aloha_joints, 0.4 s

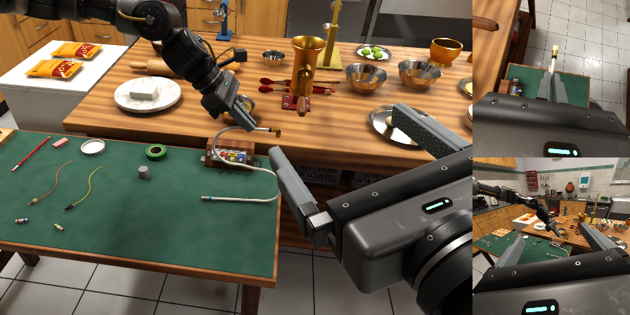R joints 18 49 -11 141 -42 1 -117, 414 -134 500, 35 93 -7, 92 -33 20, 110. L joints 61 48 -80 96 -37 -12 -106, 607 220 236, 45 -49 -74, -74 -68 0, 6. Torso joints 898. Camera 193 -265 683, 47 60 -65, 80 -60 2
[1.066, 0.840, -1.393, 1.672, -0.642, -0.218, -1.847, 0.06, 0.322, 0.860, -0.193, 2.459, -0.734, 0.026, -2.037, 1.00, 0.898]

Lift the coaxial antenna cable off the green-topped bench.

[1.066, 0.841, -1.393, 1.673, -0.641, -0.218, -1.847, 0.00, 0.321, 0.861, -0.193, 2.459, -0.734, 0.026, -2.037, 1.00, 0.898]
